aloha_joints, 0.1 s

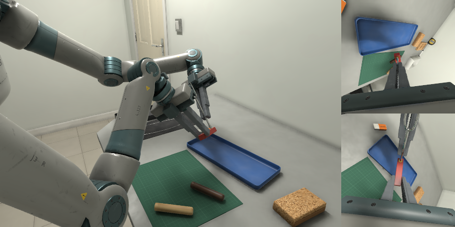R joints 25 -7 -45 108 -19 -107 164, 600 32 129, 61 -11 -79, 62 -56 56, 21. L joints 47 26 -38 69 -83 90 58, 651 107 148, -20 -78 -59, 60 -58 56, 4. Torso joints 806. Camera 320 -512 476, 29 86 -41, 94 -34 -6
[0.828, 0.456, -0.664, 1.212, -1.444, 1.562, 1.004, 0.03, 0.435, -0.114, -0.794, 1.884, -0.333, -1.863, 2.858, 0.16, 0.806]

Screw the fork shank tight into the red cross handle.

[0.980, 0.394, -0.815, 1.171, -1.588, 1.716, 0.530, 0.00, 0.436, -0.114, -0.790, 1.884, -0.322, -1.865, 2.851, 0.00, 0.807]
